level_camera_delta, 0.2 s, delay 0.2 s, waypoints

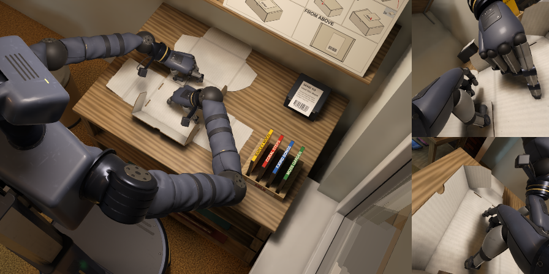R -38 1436 747, 0 100 2, -79 -1 61, 74, tips 14 -15 121, 15 105 124, 6 43 74, -10 40 66, -21 39 59. L -9 1430 861, 32 94 -8, -91 33 26, 31, tips 16 -15 107, 16 -78 107, 6 -44 74, -10 -40 66, -22 -39 59. Base. Camera 2228, 3 91 41, 100 -3 0

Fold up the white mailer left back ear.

R502518497498499500485t499509502i501486503m500500500r500500500l500500500 L494489507499500499494t500495499i500505500m500500500r500500500l500500500 B500500500
